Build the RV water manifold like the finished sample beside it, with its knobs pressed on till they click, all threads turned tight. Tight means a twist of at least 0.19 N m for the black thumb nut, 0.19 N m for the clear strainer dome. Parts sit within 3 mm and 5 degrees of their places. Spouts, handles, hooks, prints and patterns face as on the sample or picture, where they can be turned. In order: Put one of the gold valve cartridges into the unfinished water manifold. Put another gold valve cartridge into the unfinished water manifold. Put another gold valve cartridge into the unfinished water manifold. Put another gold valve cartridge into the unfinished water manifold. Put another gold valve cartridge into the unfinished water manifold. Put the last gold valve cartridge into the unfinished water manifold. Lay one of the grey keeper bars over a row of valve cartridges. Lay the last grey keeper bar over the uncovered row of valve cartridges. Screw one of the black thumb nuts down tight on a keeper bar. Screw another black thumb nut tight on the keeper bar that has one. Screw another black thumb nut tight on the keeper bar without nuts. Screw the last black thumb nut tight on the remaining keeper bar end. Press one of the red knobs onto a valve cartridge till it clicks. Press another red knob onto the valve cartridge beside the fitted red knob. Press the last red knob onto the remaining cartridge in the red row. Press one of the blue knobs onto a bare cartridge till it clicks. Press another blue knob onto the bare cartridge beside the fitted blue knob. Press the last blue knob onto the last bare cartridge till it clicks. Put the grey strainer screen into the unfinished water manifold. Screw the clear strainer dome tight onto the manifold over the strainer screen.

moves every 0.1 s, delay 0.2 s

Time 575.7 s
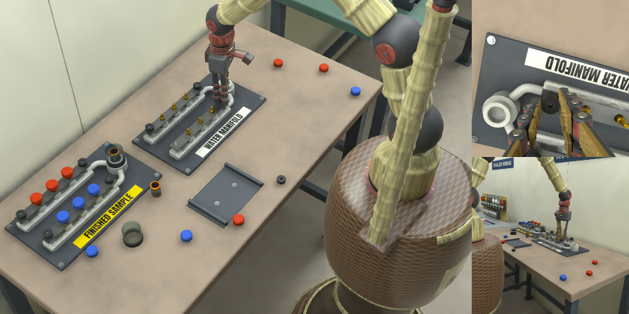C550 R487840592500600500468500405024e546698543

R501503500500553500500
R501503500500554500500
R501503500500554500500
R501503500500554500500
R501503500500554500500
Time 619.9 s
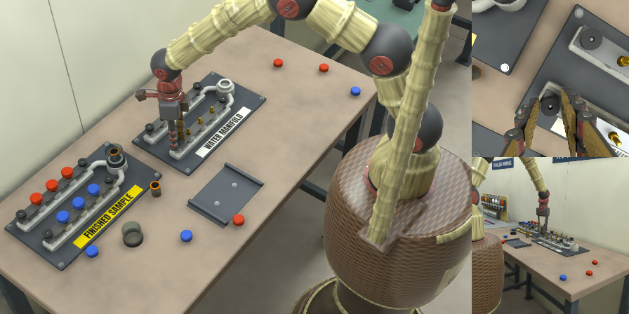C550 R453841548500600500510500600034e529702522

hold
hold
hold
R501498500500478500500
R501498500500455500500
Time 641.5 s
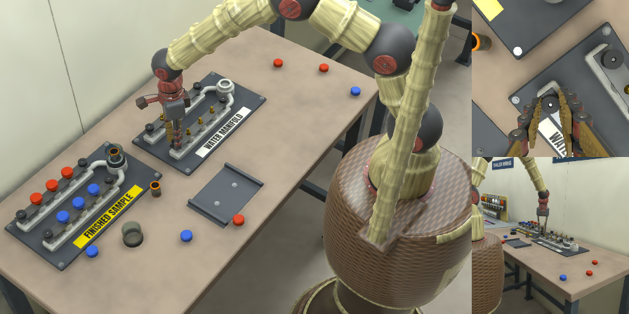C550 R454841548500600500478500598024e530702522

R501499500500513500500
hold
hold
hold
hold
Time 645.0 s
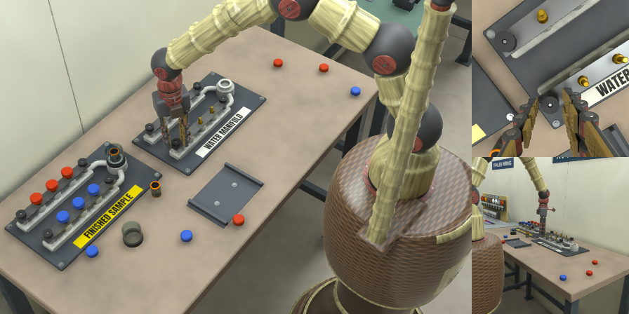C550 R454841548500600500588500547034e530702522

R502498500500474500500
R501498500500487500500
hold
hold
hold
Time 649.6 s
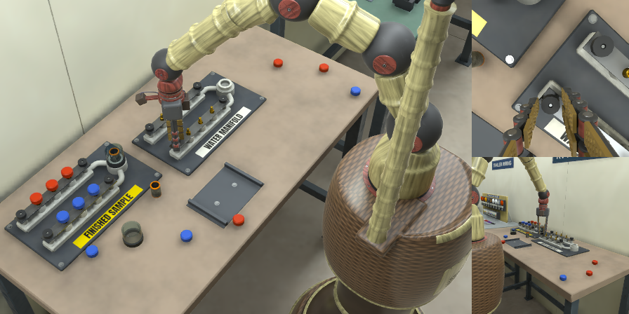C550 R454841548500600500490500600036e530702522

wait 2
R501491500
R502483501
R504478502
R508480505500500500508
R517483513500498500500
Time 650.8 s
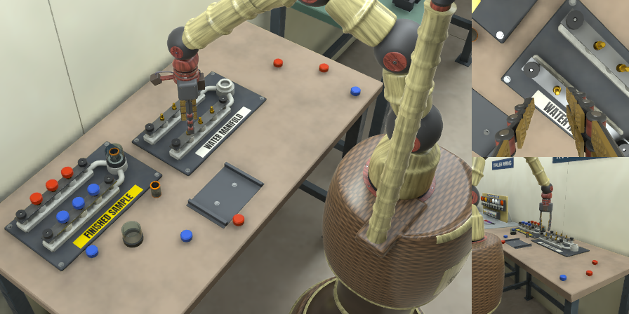C550 R466831558499600500486500599045e540694524

R543498535500495499500
R543499535500495499500
R543500535501495500500
R543500535501495500500
R543500535501495499500
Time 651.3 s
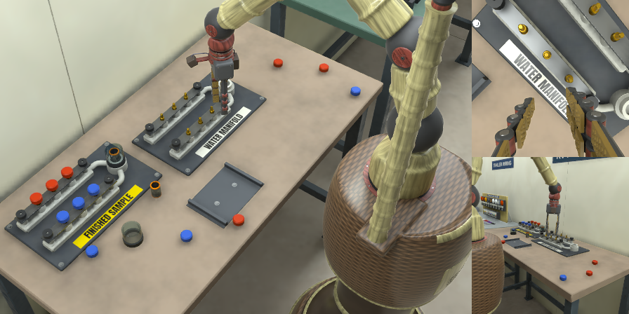C550 R489831576499600499477501597045e552690531

R543501536501495499500
R543502536501495499500
R543502535500495500500
R543502535500495500500
R543502535501495499500
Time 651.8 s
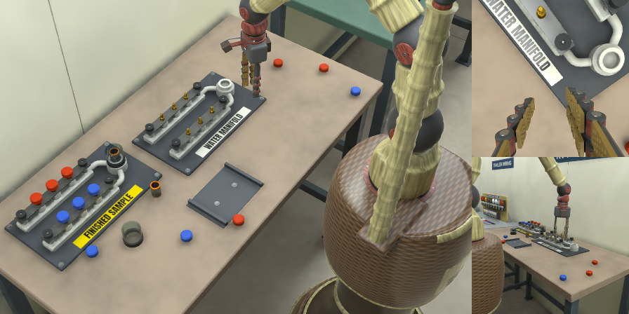C550 R511832595499600500468500595045e562689539

R543503535501495499500
R543503535501495499500
R543504535501495499500
R542504535501495499500
R542504535500495499500
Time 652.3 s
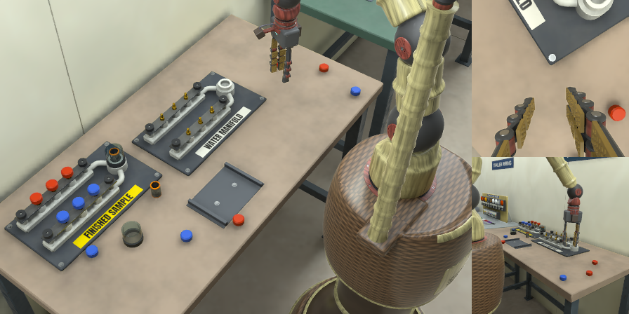C550 R534834614499600500459500591045e571690548

R542504535500495500500
R542505535501495500500
R541505533501495499500
R536505530501495499500
R530504526501496499500
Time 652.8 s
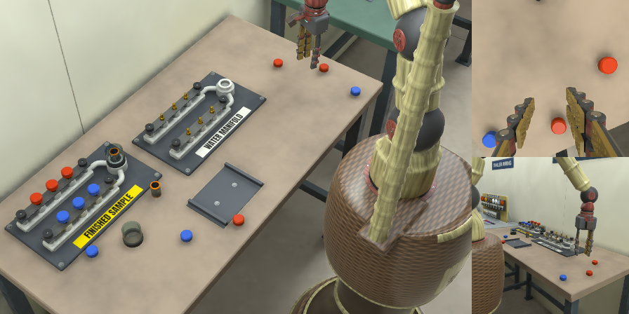C550 R556837632499600499451500587045e580694559

R522504517501497499500
R514504510
R506502504
hold
R500498499
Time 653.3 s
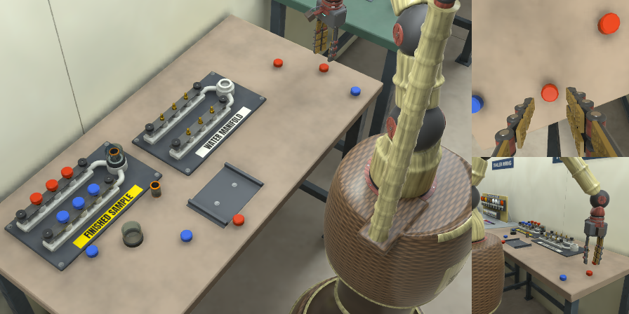C550 R569840643500600499446500584045e586699567

hold
hold
hold
R499498497
hold
R499498497
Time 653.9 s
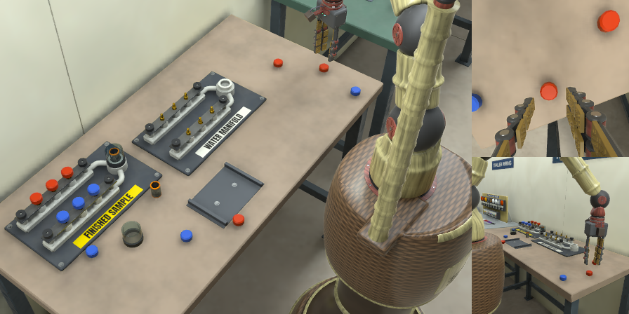C550 R569840643500600500446500584045e586699568

hold
hold
hold
R500506499
R501515498
R501523498
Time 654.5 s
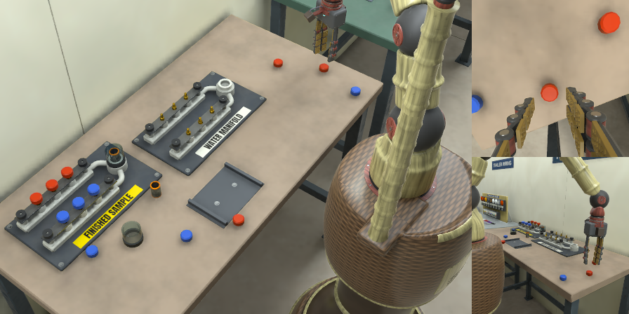C550 R569840643500600500446500584045e586699567

R500524499501500500460
R500521499501500500460
R500514498501500500460
R500506498
R500501498500500501460
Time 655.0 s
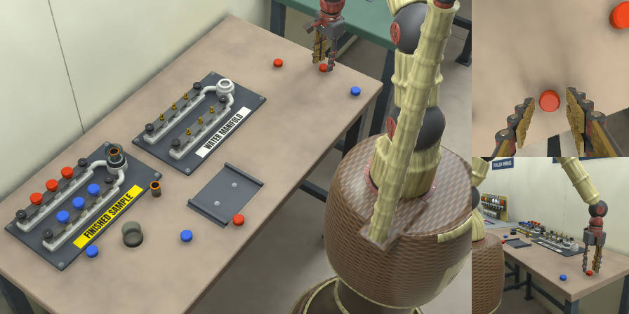C550 R569852643500600500446500584045e585705572

R500498499500500501463
hold
hold
hold
hold
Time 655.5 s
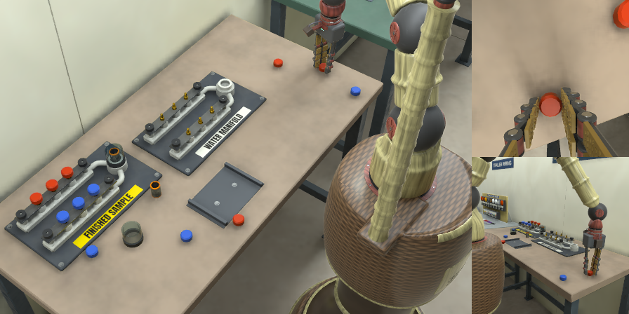C550 R569854642499600500446500584030e585706573

hold
R500491498
R498485497500499500500
R489480494500498500500
R478480489500497499500
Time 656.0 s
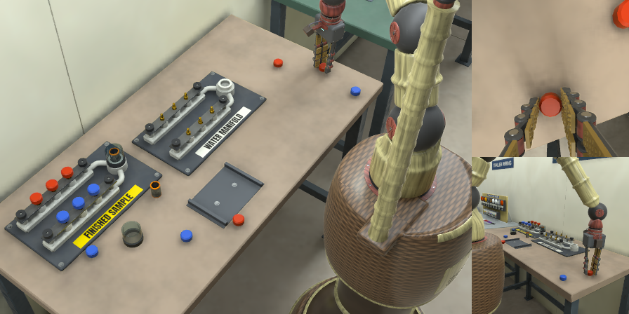C550 R569853642499600500446500584030e585705573

R466480484500496499500
R458482480500495500500
R453483479500495501500
R452485478499495501500
R452487477499494501500
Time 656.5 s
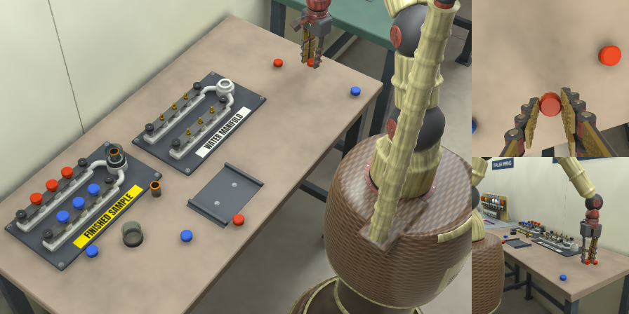C550 R555844637500600501441500581030e579699565

R452488477500494501500
R451489477500494500500
R451489477500494500500
R451490477499494501500
R451491478499494501500
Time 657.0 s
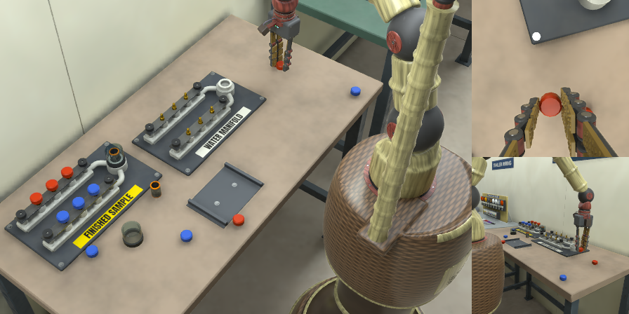C550 R529837626500600501433500574030e568696557

R451492478500494501500
R451492478500494501500
R451492478500494501500
R451493478499494501500
R451494478500494501500
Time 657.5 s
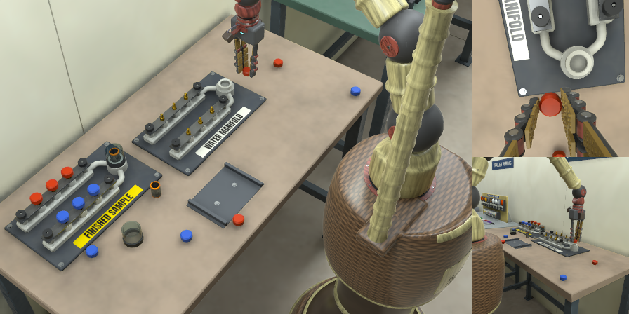C550 R503834614500600500425500566030e556697551

R452494478500495501500
R452495478500494501500
R453496479499494501500
R458498481500495501500
R465500485500496501500
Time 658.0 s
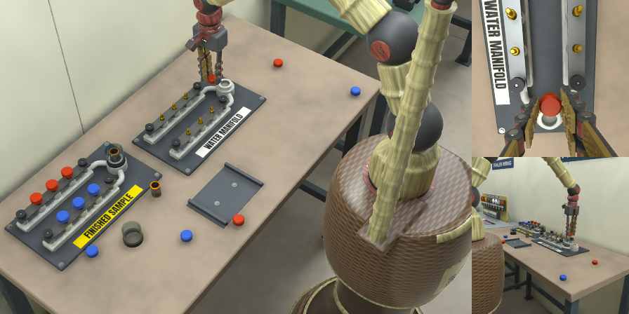C550 R476831603500600500419500558030e543701547

R475502489500497501500
R486504493499498501500
R495502497
hold
hold
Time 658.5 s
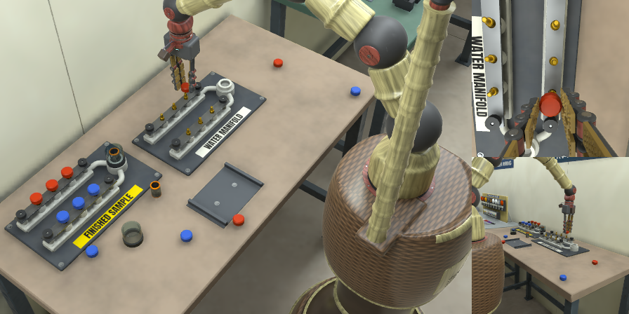C550 R459833595500600500415500552030e534707545

hold
hold
hold
R502498501
R502498502
hold
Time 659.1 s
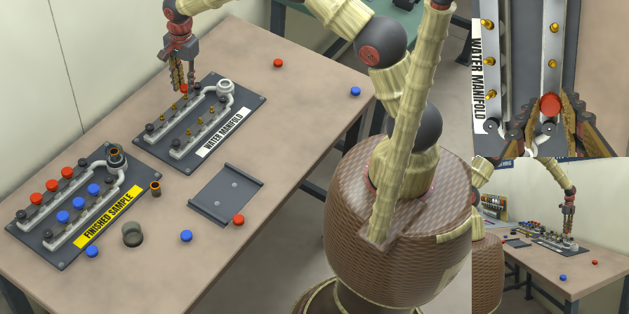C550 R458833595500600500415500552030e534707545

hold
hold
R502502499
R502505499501500500500
R502508500
R501507500
